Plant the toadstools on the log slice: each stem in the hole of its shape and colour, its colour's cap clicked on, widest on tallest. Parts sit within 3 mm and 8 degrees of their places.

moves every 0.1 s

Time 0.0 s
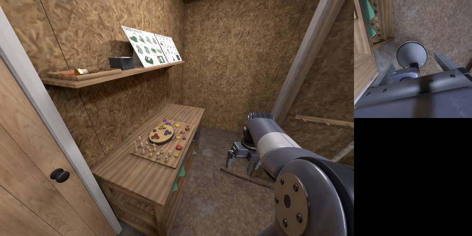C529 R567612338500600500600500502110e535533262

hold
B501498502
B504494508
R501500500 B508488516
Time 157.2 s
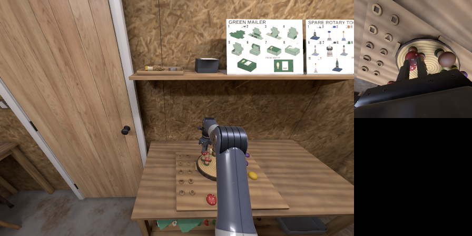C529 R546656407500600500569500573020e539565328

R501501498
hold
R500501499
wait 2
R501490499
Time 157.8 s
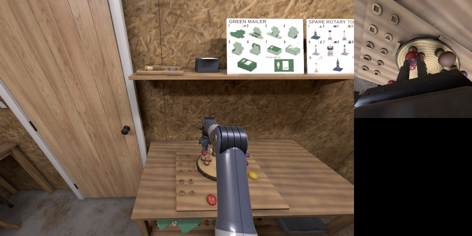C529 R546655406500600500569500573021e539565327

R501479499500500500539
R500474499
R500476499500500501500
R500486499
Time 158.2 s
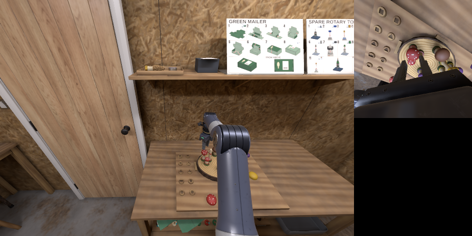C529 R546646406500600499569501573039e539562325

hold
hold
R500499499
hold
hold
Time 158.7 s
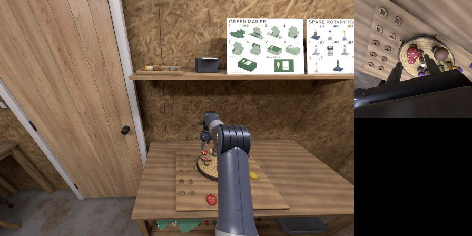C529 R546645406500600499569501573060e539562325

hold
B500493500
B500481501
B501467501
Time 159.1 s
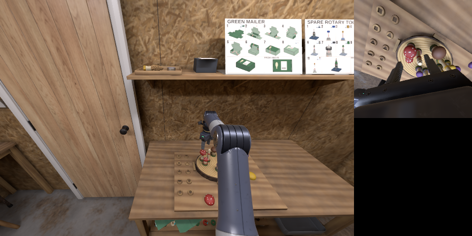C529 R546645406500600499569501573060e538562325

B502455501
B502448502
B502442502
B502439502
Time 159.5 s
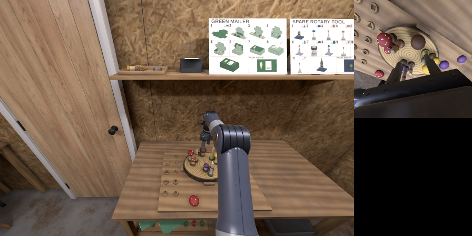C529 R546645406500600499569501573060e536562325

B502440502
B501444502
B501451501
B501461501
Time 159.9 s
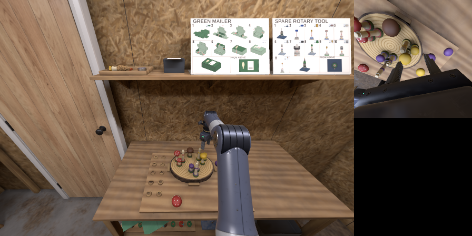C529 R546645406499600499569501573060e537562325

B501472501
B501487500
hold
hold
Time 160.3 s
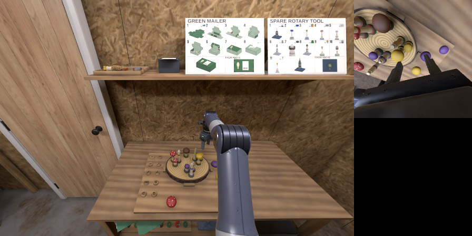C529 R545645406499600499569501573060e539562325

hold
hold
hold
hold
R502500499
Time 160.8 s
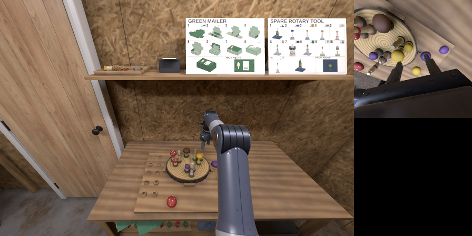C529 R546645406500600499569501573060e539562325

R509504502500502500500
R519510507500504500500
R529517511500509500500
R536523514500514500500
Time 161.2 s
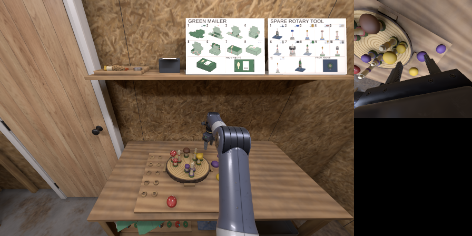C529 R553649409500600499574501568060e543567329

R539526515501516500500
R538526514501516500500
R536526514500516499500
R536529514500516499500
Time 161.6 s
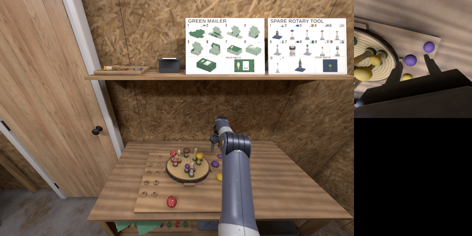C529 R570661416500600499588501547060e552580336

R534532513500515500500
R529532511501514500500
R520530507501510499500
R510523504501505499500
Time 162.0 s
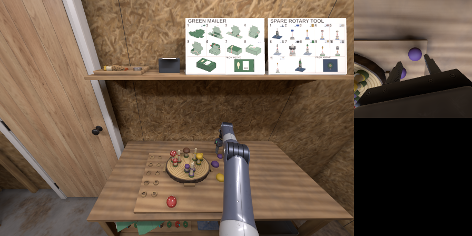C529 R582675421500600499596500529060e558597341

R503512501
R501503500500500500500
hold
hold
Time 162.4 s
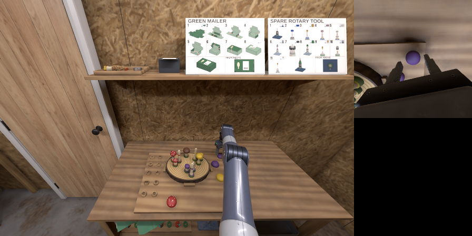C529 R583679421500600500596500528060e559600342

hold
hold
hold
R499499499
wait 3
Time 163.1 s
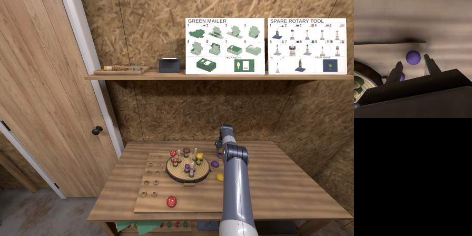C529 R583679421500600500596500528060e559600342

R500508498
R500516497
R500517497
R500513498
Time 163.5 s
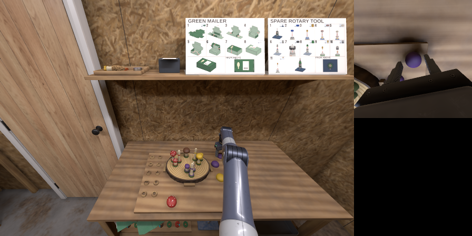C529 R583684421500600499596500528060e559602343

R500507499
hold
R500499499
R500499499500500500460
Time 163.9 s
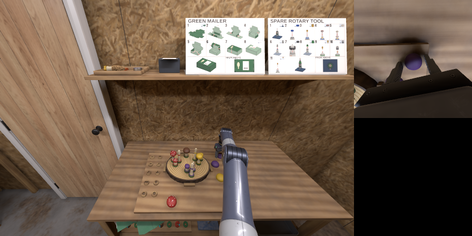C529 R583686421500600500596500528060e559603343

R500499499500500500460
R500499499500500500460
R499499499500500500460
R500499499500500500490
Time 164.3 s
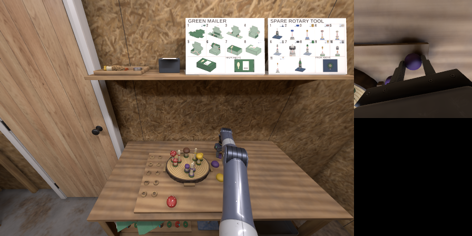C529 R583686420500600499596500528044e559603343

R500499499500500500490
R500499499500500500490
hold
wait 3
R498488498
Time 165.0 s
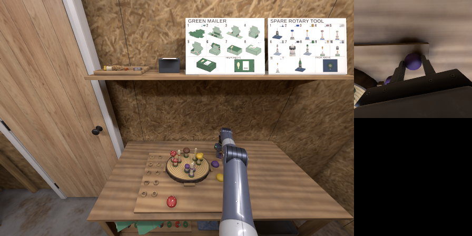C529 R583686420500600499596500528044e559603343

R494476495
R484468489
R474466482
R467465478
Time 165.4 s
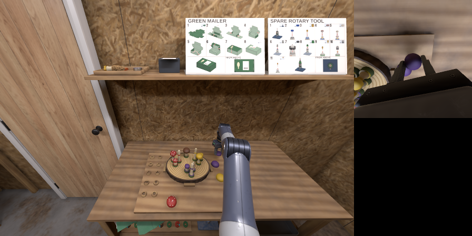C529 R574672415500600500596500528044e555587339

R465468476
R465471476
R464473476
R462474475
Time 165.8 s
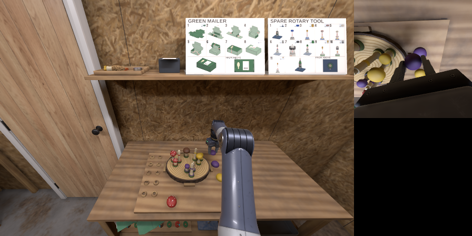C529 R558660405500600500596500528044e547568329

R463476475
R462477475
R461479474
R459482473
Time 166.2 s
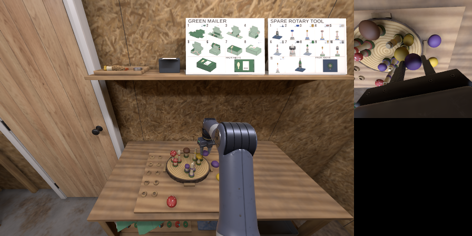C529 R541650394500600500596500528044e538556319

R460487473
R461496473
R464507475
R476516484
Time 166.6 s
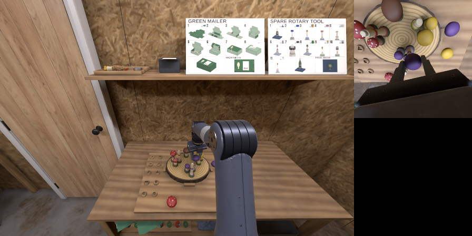C529 R525650383500600499596500528044e531549310

R490520493
R498513498
hold
hold
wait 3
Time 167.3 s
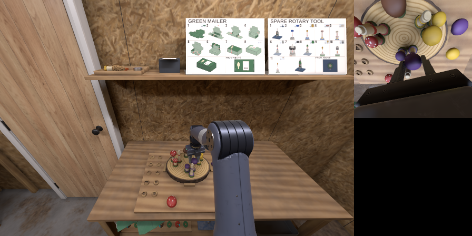C529 R523655383500600499596500528044e529550312

hold
R502500500
hold
hold
hold
